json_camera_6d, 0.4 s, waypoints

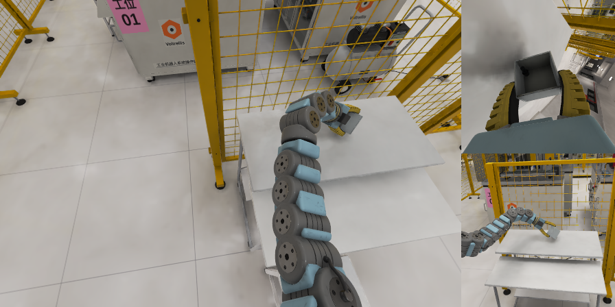R 447 -120 754, 79 14 60, 41 -85 -34, 72. Camera 1430, 0 -48 -88
{"arm": {"position": [0.447, -0.120, 0.754], "rotation": [-0.458, -0.514, 0.725, 0.406, -0.847, -0.343], "gripper": 0.072}}

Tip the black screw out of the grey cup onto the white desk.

{"arm": {"position": [0.446, -0.120, 0.755], "rotation": [-0.606, 0.224, 0.764, -0.033, -0.966, 0.258], "gripper": 0.062}}
